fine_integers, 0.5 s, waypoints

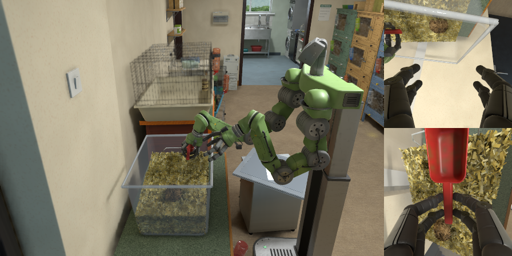R 658 -21 1034, 34 -17 -92, -94 -7 -33, 13, tips 18 -13 145, 18 16 146, -18 16 146, -18 -13 145. L 545 227 1204, 81 2 -58, -8 99 -8, 109, tips 19 63 147, 18 -62 147, -18 -62 147, -18 63 147. Camera 526 1436 1856, 7 -91 -41, -100 -7 -1
65844,-2096,103438,-21515,20576,-5654,1304,1839,-1341,14547,1842,1563,14612,-1842,1559,14605,-1842,-1346,14525,54491,22696,120352,-1294,21855,-392,10904,1854,6255,14664,1842,-6249,14656,-1842,-6212,14650,-1842,6279,14705

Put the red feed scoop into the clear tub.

68282,-2117,96930,-21629,20671,-5249,0,1838,226,13850,1842,-886,13452,-1842,-885,13430,-1842,761,13499,54523,22614,120310,-1290,21857,-399,10900,1853,6286,14659,1842,-6213,14663,-1842,-6250,14616,-1842,6271,14712
